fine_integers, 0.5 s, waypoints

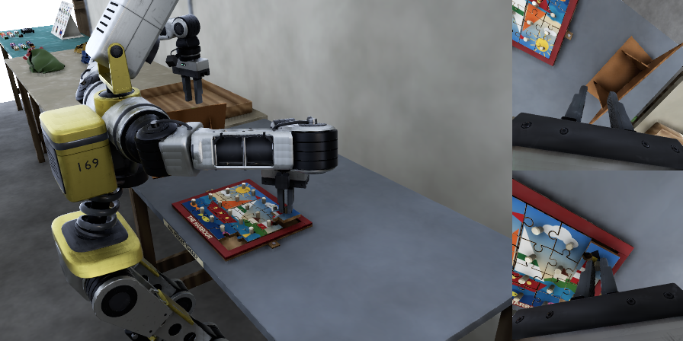R 369 -185 851, 0 0 -100, 67 -74 0, 10. L 324 225 1050, 0 0 -100, -29 96 0, 34. Base. Camera -244 -1065 1486, 46 77 -44, 85 -53 -4
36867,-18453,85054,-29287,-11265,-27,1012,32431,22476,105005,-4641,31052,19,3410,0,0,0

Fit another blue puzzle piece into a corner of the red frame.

36938,-18503,84026,-29309,-11198,-87,14,32425,22466,105006,-4637,31051,35,3411,3,-2,-1
